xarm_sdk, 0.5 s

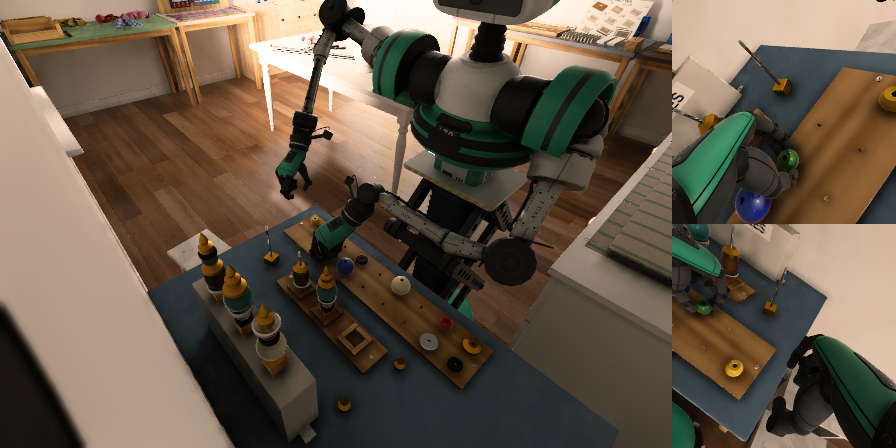R 313 -331 76, -4 21 -98, 99 17 -1, 26, tips 16 18 106, 16 76 108, 7 43 74, -10 40 66, -21 39 60. L 376 -119 24, -1 -1 -100, -92 39 0, 22, tips 15 -28 124, 24 -66 125, 6 -65 124, -10 -41 58, -21 -40 53. Base. Camera 797 381 702, -50 -56 -66, -75 66 1
right.set_servo_cartesian([312.7, -331.2, 75.7, -179.6, -12.6, 99.4])
right.set_gripper_position(232)
right.move_thumb(16.4, 18.3, 106.4)
right.move_index(16.1, 75.8, 107.8)
right.move_middle(6.6, 43.2, 73.8)
right.move_ring(-9.6, 40.0, 66.2)
right.move_little(-21.3, 39.2, 59.5)
left.set_servo_cartesian([376.4, -119.2, 24.2, 179.9, -0.8, -113.2])
left.set_gripper_position(199)
left.move_thumb(15.0, -28.0, 124.0)
left.move_index(23.5, -65.8, 125.0)
left.move_middle(6.2, -65.0, 124.0)
left.move_ring(-9.6, -40.5, 57.6)
left.move_little(-21.4, -40.4, 52.5)
base.move(0.0, 0.0, 0.0)

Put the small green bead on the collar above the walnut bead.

right.set_servo_cartesian([313.1, -331.4, 75.4, -179.5, -12.6, 99.4])
right.move_thumb(16.0, 17.8, 106.2)
right.move_index(15.9, 75.9, 107.8)
right.move_middle(6.6, 43.2, 73.9)
right.move_ring(-9.6, 40.0, 65.7)
right.move_little(-21.0, 39.3, 59.4)
left.set_servo_cartesian([381.3, -117.9, 55.4, 179.8, -0.8, -112.1])
left.set_gripper_position(65)
left.move_thumb(16.2, -41.0, 120.8)
left.move_index(22.5, -60.2, 123.7)
left.move_middle(6.2, -63.8, 123.1)
left.move_ring(-10.2, -42.4, 56.0)
left.move_little(-21.2, -40.8, 51.8)
base.move(0.2, 0.0, 0.0)
